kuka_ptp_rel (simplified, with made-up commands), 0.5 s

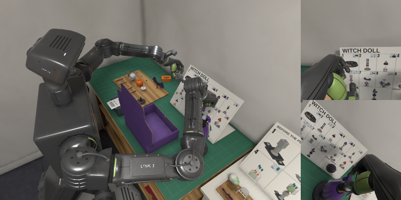R joints 79 17 -64 85 49 -84 42, 590 -13 295, 2 -2 -100, 96 29 2, 0, tips 16 36 124, 16 58 125, 7 45 63, -10 43 56, -22 42 51. L joints 89 58 -88 94 58 -55 91, 624 295 269, 27 -42 -87, -82 -57 2, 17, tips 17 -24 106, 17 -70 108, 7 -44 74, -10 -40 66, -22 -39 59. Torso joints 458. Base. Camera 142 -552 954, 24 70 -68, 94 -33 -1

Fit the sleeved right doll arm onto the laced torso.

R: PTP_REL {A1 -0.69, A2 1.06, A3 0.03, A4 1.85, A5 0.02, A6 1.06, A7 -1.31}
L: GRIP(17.6)
